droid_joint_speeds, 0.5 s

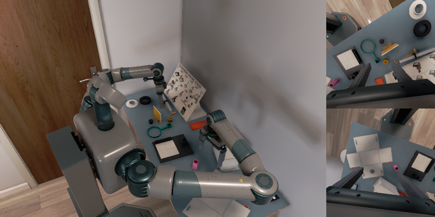R joints 89 43 -82 125 -86 96 -98, 489 -184 272, 0 0 -100, 0 100 0, 128. L joints 60 60 -55 109 80 -99 13, 560 380 198, 3 -6 -100, 50 87 -4, 73. Torso joints 739. Base. Camera -147 -739 1317, 41 63 -66, 83 -56 -2

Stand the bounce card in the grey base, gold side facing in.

[0.00, 0.00, 0.00, 0.00, 0.00, 0.00, 0.00, 0.00, -0.10, 0.09, 0.00, -0.09, 0.04, 0.19, -0.87, 0.58, 0.000, 0.000, 0.000, 0.000]
